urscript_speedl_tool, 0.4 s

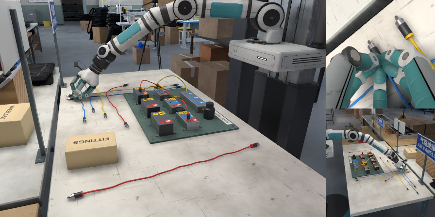R -416 418 1147, -62 77 -18, 74 64 21, 2, tips 0 -8 143, 9 -3 144, 7 7 144, -6 6 143, -10 -4 144. Base. Camera 437, 0 39 92, 100 0 0

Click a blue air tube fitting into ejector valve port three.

speedl(in_tool([-0.001, -0.036, -0.044, 0.00, 0.00, 0.00]), a=5)
rq_move(239)
set_thumb([0.000, 0.007, -0.004])
set_index([-0.006, 0.002, -0.009])
set_middle([-0.002, -0.004, -0.007])
set_ring([0.005, -0.004, -0.008])
set_little([0.005, 0.001, -0.009])
set_base([0.000, 0.000, 0.000])
